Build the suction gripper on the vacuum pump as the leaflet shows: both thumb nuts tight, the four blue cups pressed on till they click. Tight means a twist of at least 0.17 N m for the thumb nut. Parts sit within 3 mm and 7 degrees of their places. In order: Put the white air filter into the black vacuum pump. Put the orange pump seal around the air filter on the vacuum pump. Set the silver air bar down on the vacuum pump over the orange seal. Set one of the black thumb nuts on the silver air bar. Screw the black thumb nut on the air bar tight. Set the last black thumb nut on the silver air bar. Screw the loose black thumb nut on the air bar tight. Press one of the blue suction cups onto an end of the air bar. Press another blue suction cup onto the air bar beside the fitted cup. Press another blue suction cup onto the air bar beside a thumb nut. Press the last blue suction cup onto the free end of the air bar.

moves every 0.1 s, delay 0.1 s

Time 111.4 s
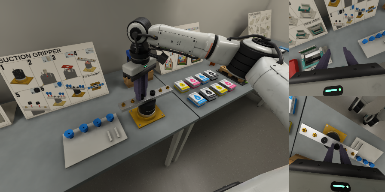C544 R497597348500600499435499424023e566539322 L372581287486584553597500525055e374527176

R499500498500525500500
R499500499500545500500
R499500498499553500500e501498501
R499500498499555500500
R499500498499555500500
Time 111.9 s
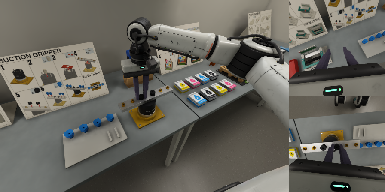C544 R497598348500600499402500482022e567539322 L372581287486584553597500525055e374527176

R499500499499555500500
R499500499499555500500
R498500499499555500500
R498500499499555500500
R498500499499555500500
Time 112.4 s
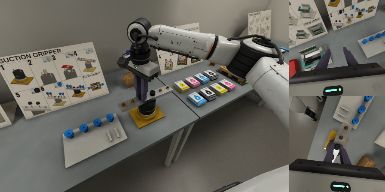C544 R497598348500600499435500576022e567539322 L372581287486584553597500525055e374527176

R498500499499554500500
R498500499499554500500
R498500499499555500500
R498500499500555500500
R498500499500555501500e501497501
